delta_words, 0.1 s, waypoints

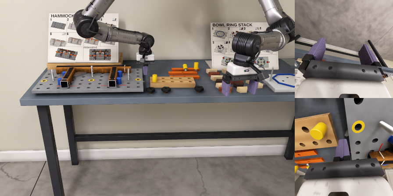R -9 527 1418, 0 100 0, -100 0 -4, 0. L 334 414 918, 0 100 0, -98 0 -20, 94. Base. Camera 593, 0 44 90, 100 0 0

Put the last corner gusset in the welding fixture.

R down 10 tipaway 0 L right 0 B500500500
